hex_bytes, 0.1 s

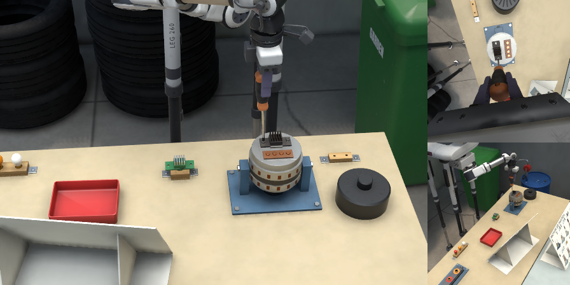R 108 944 1229, 0 100 -1, 15 -1 -99, 31. Base. Camera 1261, 0 67 74, 100 0 0

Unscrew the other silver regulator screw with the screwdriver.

7FD8138007F280155FCD9800800800
